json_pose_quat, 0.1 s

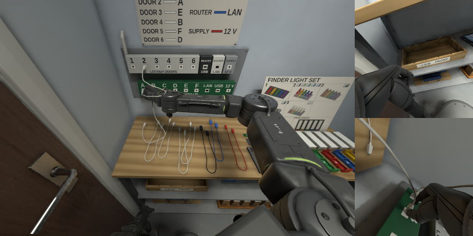R 687 -150 1034, 89 -41 -21, 42 91 0, 0, tips 14 31 104, 14 49 105, 6 38 53, -9 36 47, -18 35 43. L 264 17 661, -23 -32 -92, -97 13 20, 81, tips 13 10 103, 18 -89 104, 3 -90 105, -11 -90 102, -24 -88 86. Base. Head -24 40. Camera 129 -35 1328, 70 -31 -64, -41 -91 0
{"right": {"position": [0.687, -0.150, 1.034], "rotation": [0.616, 0.166, 0.758, -0.134], "gripper": 0.000, "thumb": [0.014, 0.031, 0.104], "index": [0.014, 0.049, 0.105], "middle": [0.006, 0.038, 0.053], "ring": [-0.009, 0.036, 0.047], "little": [-0.018, 0.035, 0.043]}, "left": {"position": [0.264, 0.017, 0.661], "rotation": [0.198, 0.658, -0.726, 0.041], "gripper": 0.081, "thumb": [0.013, 0.010, 0.103], "index": [0.018, -0.089, 0.104], "middle": [0.003, -0.090, 0.105], "ring": [-0.011, -0.090, 0.102], "little": [-0.024, -0.088, 0.086]}, "base": [0.000, 0.000, 0.000], "head": [-0.420, 0.699]}

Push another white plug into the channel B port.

{"right": {"position": [0.695, -0.155, 1.031], "rotation": [0.615, 0.167, 0.759, -0.135], "thumb": [0.017, 0.061, 0.088], "index": [0.020, 0.020, 0.088], "middle": [0.006, 0.038, 0.052]}, "left": {"position": [0.265, 0.017, 0.661], "rotation": [0.198, 0.658, -0.726, 0.040]}, "head": [-0.419, 0.699]}
